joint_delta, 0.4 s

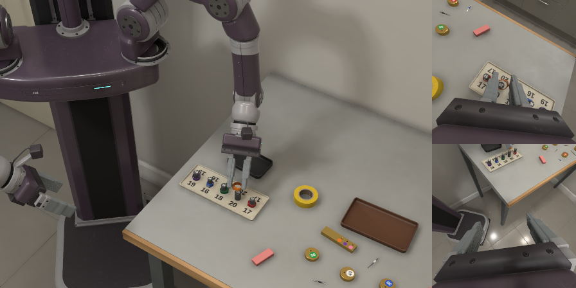R joints 0 48 6 107 63 49 10, 425 -36 145, -11 67 -73, 92 35 18, 94. L joints 56 27 59 88 100 41 8, 367 385 64, 63 -21 -75, -32 -95 0, 26. Torso joints 809. Camera 1432 192 1283, -70 9 -71, 14 99 0

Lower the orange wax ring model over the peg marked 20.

L500513501486504499496499
